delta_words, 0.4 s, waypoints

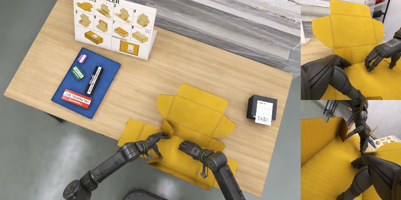R 202 1352 118, -2 100 3, -84 -4 55, 81, tips 12 -9 102, 18 89 104, 3 87 106, -11 90 102, -24 88 86. L 78 1326 151, 62 74 -26, -38 0 -92, 81, tips 13 10 103, 18 -85 105, 4 -89 105, -11 -90 102, -23 -88 85. Base. Camera 2165, 1 96 28, 100 -1 0

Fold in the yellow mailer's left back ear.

R right 3 down 11 near 1 tipnear 1 tipright 1t504502500i500500500m498497502r500500500l500500500 L left 47 up 3 away 32 tipaway 0 close 1t500500500i500497499m500499501r500500500l500500500 B500500500
